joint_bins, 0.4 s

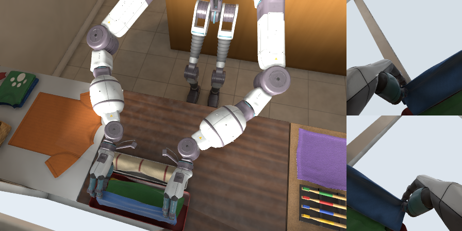R joints 92 35 -80 64 -33 -30 110, 1080 -257 895, 76 0 -65, 65 0 76, 0, tips 22 57 152, 29 75 154, 6 70 153. L joints 91 18 -78 61 -28 -43 100, 1079 35 895, 76 1 -65, -65 0 -76, 0, tips 22 -55 150, 29 -72 154, 6 -69 153. Torso joints 434. Base. Camera 1102 118 1812, -42 -17 -89, -26 96 -7

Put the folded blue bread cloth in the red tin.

134 132 117 134 162 129 108 0 128 128 128 128 128 128 128 128 128 129 132 123 135 154 125 112 0 128 128 128 128 128 128 128 128 128 129 128 128 128
